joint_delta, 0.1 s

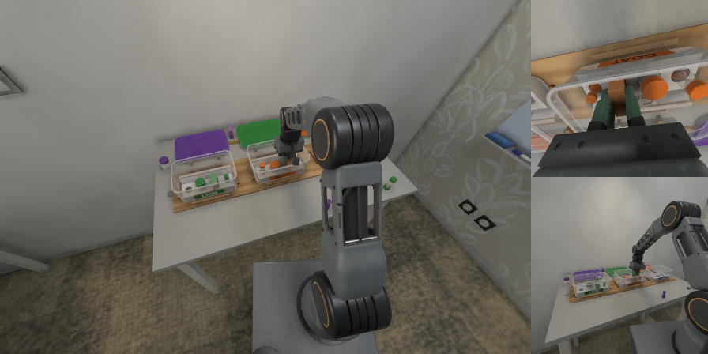R joints -7 32 95 0 54 -8, 544 60 74, 0 0 -100, -26 97 0, 19. Torso joints 479. Base. Head -2 52. Camera 15 164 642, 61 -2 -79, -3 -100 0

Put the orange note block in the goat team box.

R500511505500484500496 B500500500 E499500
